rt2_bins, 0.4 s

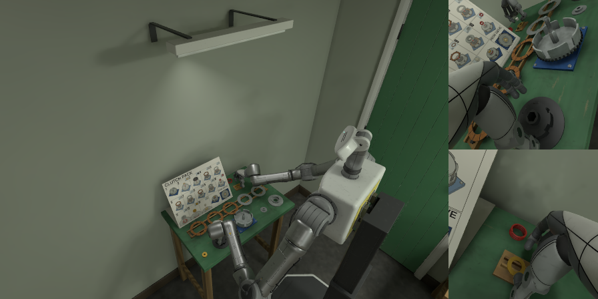R 743 -99 33, 6 11 -99, 97 -26 3, 27, tips 15 21 122, 17 80 123, 6 47 80, -11 44 71. L 517 301 56, 1 -2 -100, -68 74 -2, 77, tips 11 -4 134, 26 -97 135, 7 -98 135, -11 -43 71. Camera -149 935 1377, 56 -56 -61, -71 -70 -1

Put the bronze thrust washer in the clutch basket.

0 128 129 117 127 128 128 189 128 128 128 128 128 128 128 128 128 128 128 128 128 128 129 128 128 128 64 128 128 128 128 128 128 128 128 128 128 128 128
